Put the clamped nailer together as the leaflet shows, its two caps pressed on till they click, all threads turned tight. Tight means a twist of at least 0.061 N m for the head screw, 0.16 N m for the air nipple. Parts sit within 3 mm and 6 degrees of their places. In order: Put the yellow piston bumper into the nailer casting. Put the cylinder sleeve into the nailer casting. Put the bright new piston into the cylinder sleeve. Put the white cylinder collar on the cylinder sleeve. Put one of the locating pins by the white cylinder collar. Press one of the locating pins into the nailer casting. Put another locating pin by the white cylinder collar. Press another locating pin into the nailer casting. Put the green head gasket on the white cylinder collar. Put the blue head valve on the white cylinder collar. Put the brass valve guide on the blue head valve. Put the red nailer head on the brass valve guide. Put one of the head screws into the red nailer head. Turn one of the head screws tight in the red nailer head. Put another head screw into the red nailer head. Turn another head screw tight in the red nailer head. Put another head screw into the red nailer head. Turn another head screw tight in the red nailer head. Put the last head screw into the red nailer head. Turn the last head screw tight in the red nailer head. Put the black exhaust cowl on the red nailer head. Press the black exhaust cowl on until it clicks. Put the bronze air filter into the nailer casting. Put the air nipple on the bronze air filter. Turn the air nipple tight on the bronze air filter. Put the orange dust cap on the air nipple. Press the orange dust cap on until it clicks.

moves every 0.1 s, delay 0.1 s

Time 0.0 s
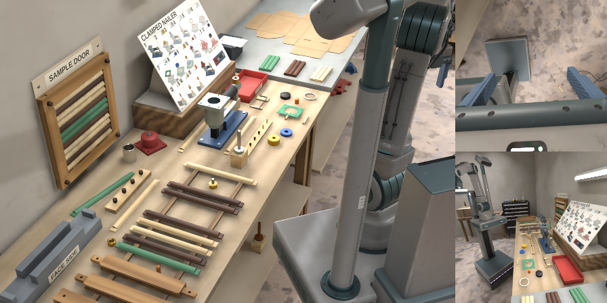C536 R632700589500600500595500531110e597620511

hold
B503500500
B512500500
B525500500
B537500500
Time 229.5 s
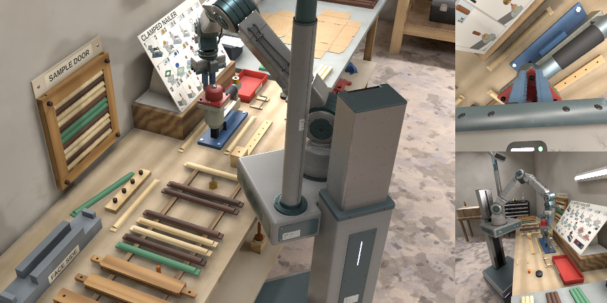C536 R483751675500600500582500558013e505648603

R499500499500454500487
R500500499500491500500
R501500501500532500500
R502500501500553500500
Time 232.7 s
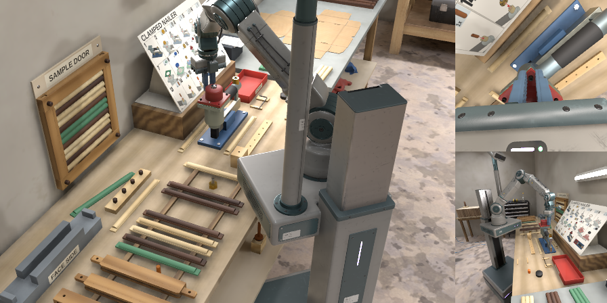C536 R484751675500600500584500555013e505648603

R498500499500451500487
R500499500500489500500e502498500
R502500500500531500500
R502500501500553500500
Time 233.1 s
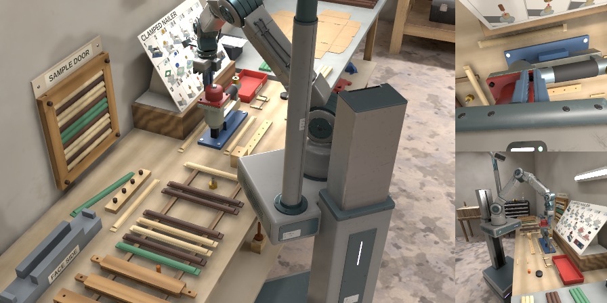C536 R483751675500600500556500583007e509645606

R503500501500558500500e483511488
R503500500500558500500
R503500500500558500500
R503500500500557500500e483514489
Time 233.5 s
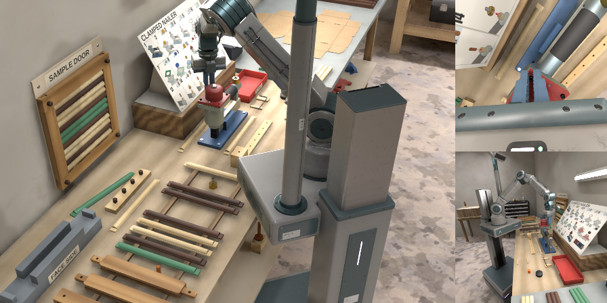C536 R484751676500600500599500515007e503649602

R503500499500550499510
R502500499500512499506
R500500500500470500500
R498499500500447500500e514488509
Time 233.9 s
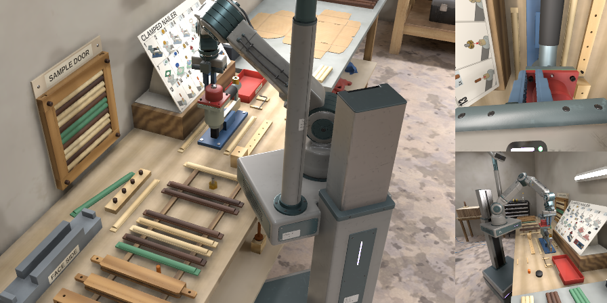C536 R484751676500600500599500484013e500652600

R498499500500442500500
R497500499500442500500
R498499499500442500500e515490509
R499499499500443500500
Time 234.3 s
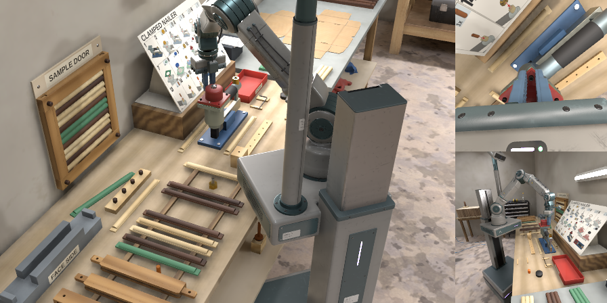C536 R484751675500600500584500554013e505648603

R498500498500450500487
R500500500500487500500
R501500501500528500500e490506494
R502500501500550500500
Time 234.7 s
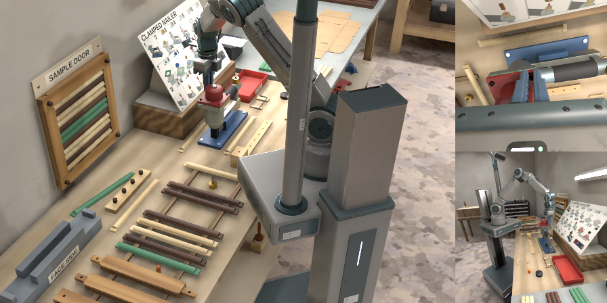C536 R483751675500600500555500584007e510645606

R502500501500555500500
R502500501500555500500e484511490
R503500501500554500500
R503500500500554500500
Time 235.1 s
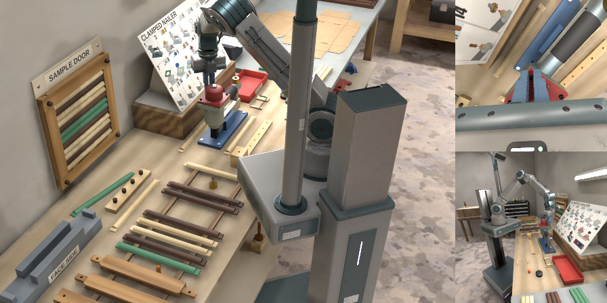C536 R484751676500600500598500521007e503649602

R503500500500550500500e485513490
R502500500500532499500
R502500500500513499500
hold
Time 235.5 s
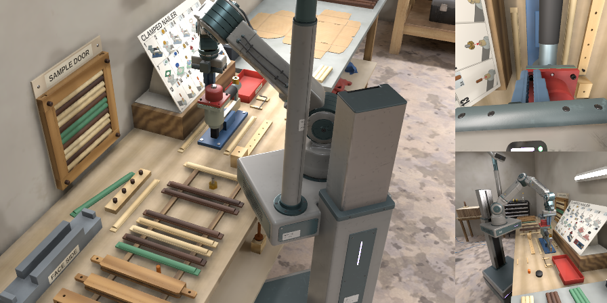C536 R484751676500600500593500464007e498654598

hold
R500500501500478500510
R500500501500456500505
R499500500500446500500
